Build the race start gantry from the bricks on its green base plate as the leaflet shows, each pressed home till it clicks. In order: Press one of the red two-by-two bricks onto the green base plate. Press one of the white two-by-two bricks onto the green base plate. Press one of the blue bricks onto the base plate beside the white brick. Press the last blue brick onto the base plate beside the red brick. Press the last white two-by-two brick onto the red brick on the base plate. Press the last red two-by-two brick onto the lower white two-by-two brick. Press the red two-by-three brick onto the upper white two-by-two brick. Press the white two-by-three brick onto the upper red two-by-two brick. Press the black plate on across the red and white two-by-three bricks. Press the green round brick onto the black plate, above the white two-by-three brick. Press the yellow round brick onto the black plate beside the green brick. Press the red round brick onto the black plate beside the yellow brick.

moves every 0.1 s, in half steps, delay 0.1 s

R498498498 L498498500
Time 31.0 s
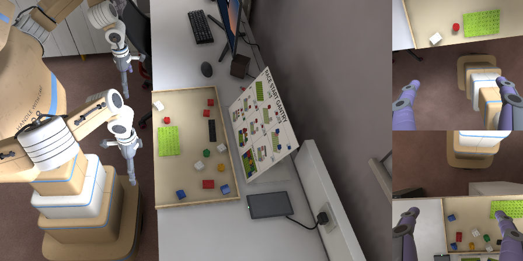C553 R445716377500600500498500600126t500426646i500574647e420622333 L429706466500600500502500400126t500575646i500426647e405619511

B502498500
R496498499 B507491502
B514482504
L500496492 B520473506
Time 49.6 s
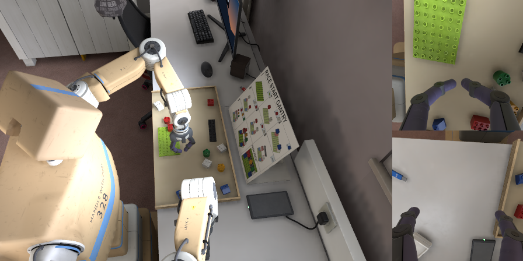C553 R503737323500600500488500599126t500426646i500574647e489657274 L483757416500600500595500532007t500514644i500490644e458664458

hold
L515496491500484500500t500503500i500496500
L535494486500470500500t500512500i500487500
L552492479500462500500
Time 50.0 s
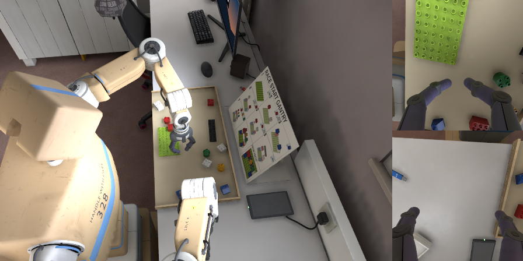C553 R503737323500600500488500599126t500426646i500574647e489657274 L484757416500600499593500537022t500520646i500481646e458665458

L563490474502460499500e533486449
L568490473502462499500e535482440
L570490473502462499500
L566496474502462499500
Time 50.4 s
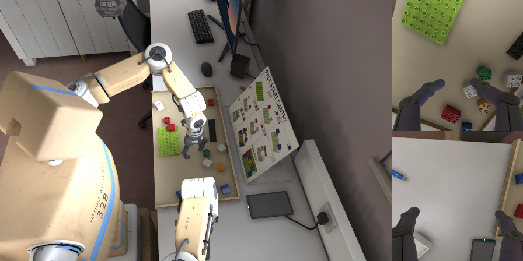C553 R503737323500600500488500599126t500426646i500574647e489657274 L497756412499600500579501561043t500530646i500470646e464663448

L564500475500462497500
L550508479499462498500
L533514487499464498500
L515512493502478499500
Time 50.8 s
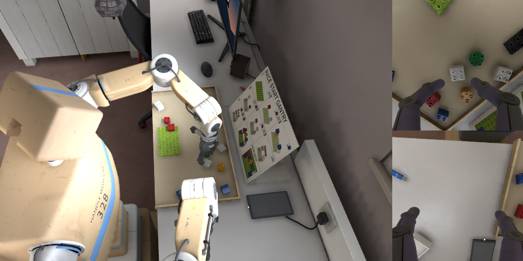C553 R503737323500600500488500599126t500426646i500574647e489657274 L510758407499600500559501581044t500530646i500470646e470665437

L503502498
hold
L496496501499500498500
L497498500
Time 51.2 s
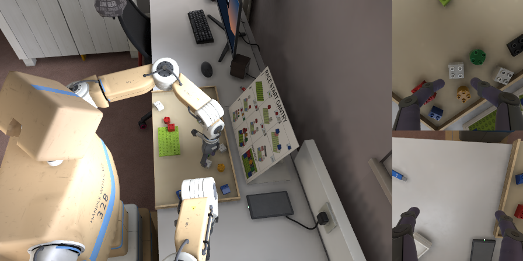C553 R503737323500600500488500599126t500426646i500574647e489657274 L511759407500600500553500585044t500530646i500470646e471667435

hold
hold
hold
L488508501
L482520504
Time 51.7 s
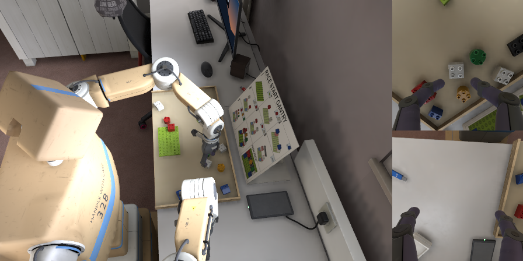C553 R503737323500600500488500599126t500426646i500574647e489657274 L511759407500600500553500585044t500530646i500470646e470667435

L485528504500498500500t500496499i500506499
L492530503t500495500i500504500
L496528501t500489500i500511500
L499518498t500495499i500508499
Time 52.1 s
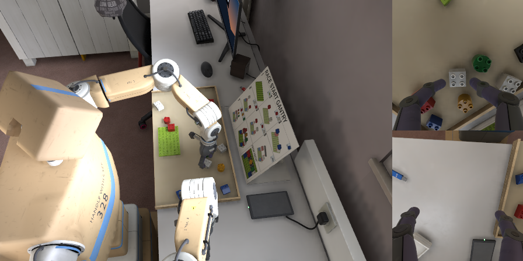C553 R503737323500600500488500599126t500426646i500574647e489657274 L509765407500600500553500585038t500527645i500473646e470671437

L499508498t500485495i500523492
L497502500t500495498i500507498
Lt500484495i500521493
Lt500474489i500534483
